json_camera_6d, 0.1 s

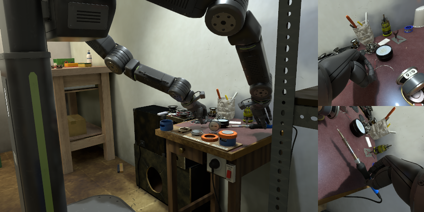R 383 70 931, 39 90 21, 2 -24 97, 10, tips 12 26 105, 17 50 105, 3 49 106, -10 43 102, -24 45 92. L 194 75 1044, 34 94 8, -47 25 -85, 0, tips 15 -34 91, 16 -42 92, 6 -37 56, -8 -35 50, -18 -34 44. Base. Camera 858, -4 -98 -19
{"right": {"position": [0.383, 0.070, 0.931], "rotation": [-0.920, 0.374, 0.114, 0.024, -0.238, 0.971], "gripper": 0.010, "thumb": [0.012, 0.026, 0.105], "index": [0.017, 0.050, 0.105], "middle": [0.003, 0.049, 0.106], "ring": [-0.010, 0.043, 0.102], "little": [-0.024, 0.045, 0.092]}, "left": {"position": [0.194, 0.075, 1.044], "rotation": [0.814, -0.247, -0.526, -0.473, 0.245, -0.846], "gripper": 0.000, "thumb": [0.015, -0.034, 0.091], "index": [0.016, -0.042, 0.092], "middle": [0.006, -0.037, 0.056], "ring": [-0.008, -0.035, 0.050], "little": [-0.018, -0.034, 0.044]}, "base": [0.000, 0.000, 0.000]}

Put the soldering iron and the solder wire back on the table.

{"right": {"position": [0.382, 0.088, 0.935], "rotation": [-0.935, 0.338, 0.110, 0.026, -0.246, 0.969], "gripper": 0.000, "thumb": [0.013, 0.045, 0.098], "index": [0.017, 0.040, 0.102], "middle": [0.003, 0.044, 0.103], "ring": [-0.010, 0.041, 0.101], "little": [-0.024, 0.045, 0.092]}, "left": {"position": [0.194, 0.090, 1.046], "rotation": [0.840, -0.258, -0.478, -0.445, 0.177, -0.878], "gripper": 0.000, "thumb": [0.015, -0.038, 0.089], "index": [0.017, -0.037, 0.089], "middle": [0.005, -0.037, 0.056], "ring": [-0.008, -0.035, 0.049], "little": [-0.018, -0.034, 0.044]}, "base": [0.000, 0.000, 0.000]}
